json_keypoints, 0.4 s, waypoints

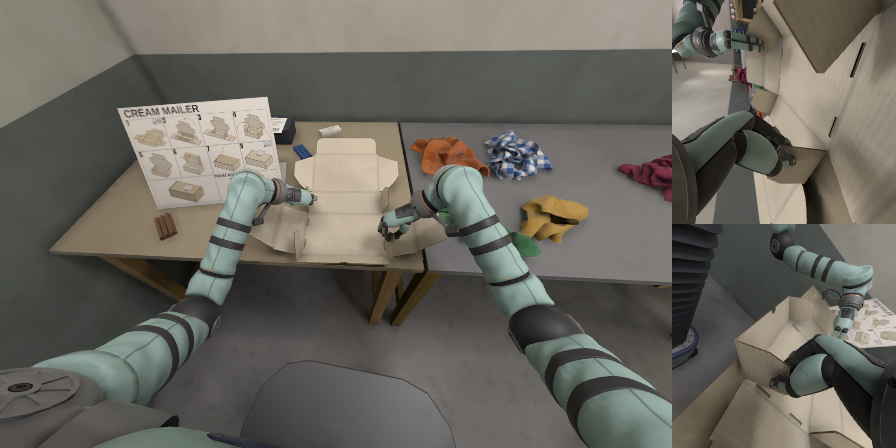R 492 -58 65, -1 1 -100, -10 99 1, 0, tips 13 34 104, 16 43 105, 4 43 105. L 588 192 62, 62 5 -78, -10 100 -2, 0, tips 10 -34 103, 17 -43 105, 5 -43 106. Base. Head 10 44. Camera 151 13 553, 59 13 -80, 17 -98 -3
{"right": {"points": [493.2, -59.1, 184.7, 493.2, -67.5, 64.5, 491.2, -47.6, 64.8], "thumb": [13.3, 34.0, 104.3], "index": [16.2, 43.2, 104.5], "middle": [3.5, 43.3, 104.6]}, "left": {"points": [513.7, 186.2, 156.3, 587.3, 201.8, 62.3, 589.2, 181.9, 62.6], "thumb": [10.4, -33.9, 103.3], "index": [16.9, -43.0, 104.7], "middle": [4.8, -43.2, 105.5]}, "base": [0.0, 0.0, 0.000], "head": [0.174, 0.767]}

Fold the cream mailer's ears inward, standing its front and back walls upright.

{"right": {"points": [501.2, -58.6, 178.7, 497.9, -67.1, 58.6, 495.9, -47.2, 59.0], "thumb": [21.1, 65.6, 85.9], "index": [16.5, 26.5, 96.0], "middle": [4.3, 28.7, 96.0]}, "left": {"points": [495.5, 184.9, 141.7, 573.9, 202.2, 51.8, 575.9, 181.8, 52.0], "thumb": [16.5, -62.0, 87.2], "index": [16.1, -23.7, 94.3], "middle": [4.8, -31.3, 98.7]}, "base": [-0.1, 0.1, 0.000]}
